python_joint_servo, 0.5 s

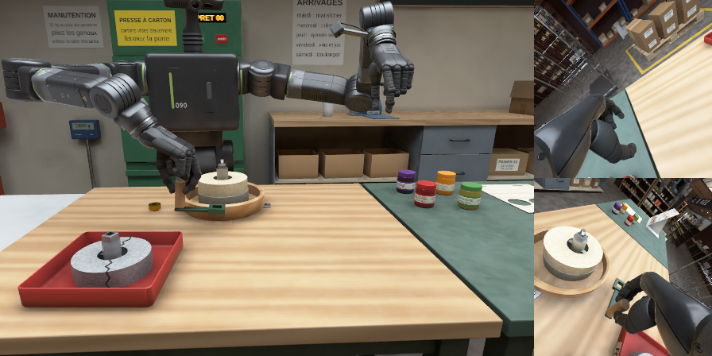R joints 93 27 -96 85 112 -53 -38, 494 -3 106, 0 1 -100, 4 100 1, 14, tips 15 32 124, 24 60 126, 6 60 125, -10 40 60, -21 39 55. L joints 59 71 -22 100 72 -91 16, 470 451 272, 0 0 -100, -100 0 0, 33, tips 15 -13 124, 15 -80 125, 6 -43 74, -10 -41 66, -21 -39 60. Torso joints 277. Camera 1224 105 326, -96 11 -27, 11 99 0
right.servo_j([1.615, 0.476, -1.668, 1.485, 1.961, -0.918, -0.671])
right.gripper.move(0.014)
right.move_thumb(0.015, 0.032, 0.124)
right.move_index(0.024, 0.060, 0.126)
right.move_middle(0.006, 0.060, 0.125)
right.move_ring(-0.010, 0.040, 0.060)
right.move_little(-0.021, 0.039, 0.055)
left.servo_j([1.035, 1.246, -0.382, 1.746, 1.262, -1.595, 0.286])
left.gripper.move(0.033)
left.move_thumb(0.015, -0.013, 0.124)
left.move_index(0.015, -0.080, 0.125)
left.move_middle(0.006, -0.043, 0.074)
left.move_ring(-0.010, -0.041, 0.066)
left.move_little(-0.021, -0.039, 0.060)
torso.move(0.277)

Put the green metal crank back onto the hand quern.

right.servo_j([1.785, 0.603, -1.637, 1.836, 1.931, -0.898, -0.358])
right.gripper.move(0.000)
right.move_thumb(0.018, 0.055, 0.116)
right.move_index(0.021, 0.046, 0.121)
right.move_middle(0.005, 0.048, 0.119)
right.move_ring(-0.010, 0.041, 0.057)
right.move_little(-0.022, 0.041, 0.052)
left.servo_j([1.031, 1.246, -0.383, 1.746, 1.262, -1.592, 0.286])
left.gripper.move(0.034)
left.move_middle(0.006, -0.044, 0.073)
left.move_ring(-0.010, -0.040, 0.065)
left.move_little(-0.021, -0.039, 0.059)
torso.move(0.278)
